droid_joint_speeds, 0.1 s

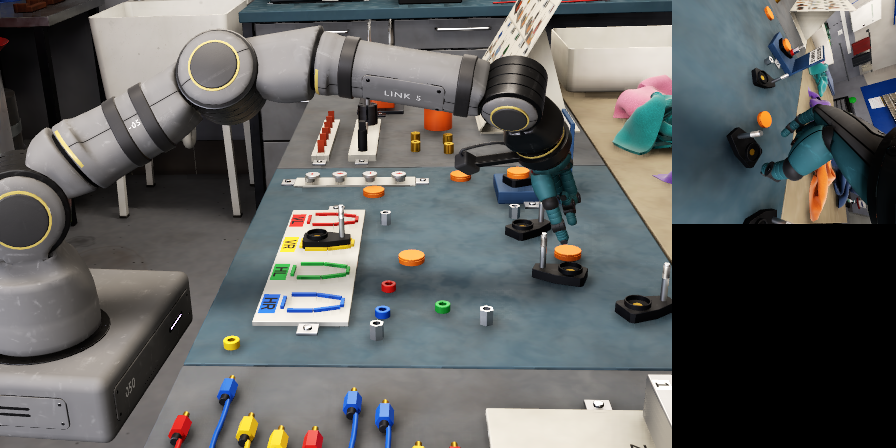R joints -25 56 -37 50 68 61 -96, 661 175 71, 30 -8 -95, 26 97 0, 30, tips 12 10 105, 12 69 105, 5 37 62. Torso joints 488. Base. Camera 557 -836 469, -16 92 -37, 99 16 -4

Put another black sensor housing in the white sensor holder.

[0.03, 0.14, 0.15, 0.18, 0.13, -0.21, -0.32, 0.62, 0.000, 0.000, 0.000, 0.000, 0.000, 0.000, 0.000, 0.000, 0.000, 0.000, 0.000, 0.000, 0.00]
